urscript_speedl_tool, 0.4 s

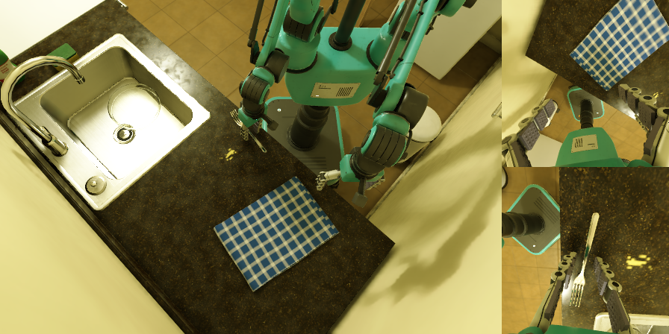R 45 1028 528, 0 100 0, -78 0 -62, 36. L 280 819 265, 0 100 0, -100 0 -2, 116. Camera 1220, 4 93 36, 100 -4 0

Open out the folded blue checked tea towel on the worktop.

speedl(in_tool([-0.001, -0.001, -0.097, 0.00, 0.00, 0.00]), a=5) # right
rq_move(177) # right
speedl(in_tool([0.000, 0.000, 0.000, 0.00, 0.00, 0.00]), a=5) # left
rq_move(0) # left
